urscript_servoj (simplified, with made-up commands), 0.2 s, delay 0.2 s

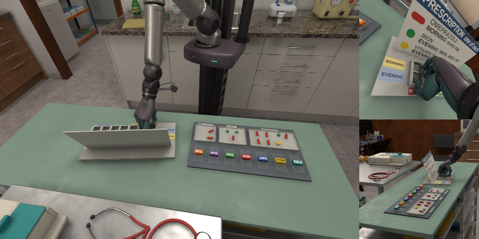R joints 23 50 19 106 -1 -9 -23, 579 -22 832, 0 0 -100, 99 17 0, 9, tips 17 30 106, 18 64 108, 6 43 74, -10 41 65, -22 39 59. Torso joints 706. Base. Camera 988 385 1414, -61 -38 -69, -50 87 -4
servoj([0.4008, 0.8718, 0.3277, 1.8526, -0.0246, -0.1552, -0.4049])
rq_move(231)
set_thumb([0.017, 0.030, 0.106])
set_index([0.018, 0.064, 0.108])
set_middle([0.006, 0.043, 0.074])
set_ring([-0.010, 0.041, 0.065])
set_little([-0.022, 0.039, 0.059])
set_torso([0.706])
set_base([0.000, 0.000, 0.0000])

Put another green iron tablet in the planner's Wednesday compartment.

servoj([0.3776, 0.8080, 0.3169, 1.8782, 0.0025, -0.1272, -0.3878])
set_index([0.017, 0.063, 0.108])
set_ring([-0.010, 0.040, 0.066])
set_little([-0.021, 0.040, 0.059])
